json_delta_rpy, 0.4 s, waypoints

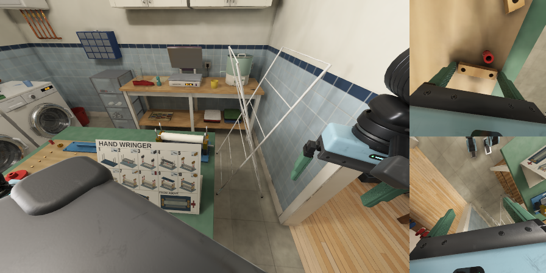R 346 -116 1193, 0 0 -100, 0 100 0, 110. L -12 818 844, 0 -1 -100, -93 -38 1, 94. Base. Head 27 40. Camera 105 39 1441, 68 35 -64, 45 -89 0

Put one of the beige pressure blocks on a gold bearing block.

{"right": {"position": {"x": -0.3, "y": -0.2, "z": -0.1}}, "left": {"position": {"x": -0.4, "y": -0.1, "z": 1.4}, "grip": 0.63}}
